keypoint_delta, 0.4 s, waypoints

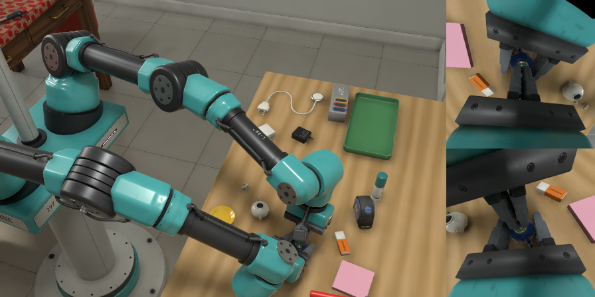R 141 949 594, 57 44 69, 77 0 -64, 44. L 150 927 608, -12 97 -19, -84 1 55, 4. Camera 1778, -3 72 70, 100 4 0

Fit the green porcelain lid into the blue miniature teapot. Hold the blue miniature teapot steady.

R501499499502503498496503504 L500502500496500502504500498
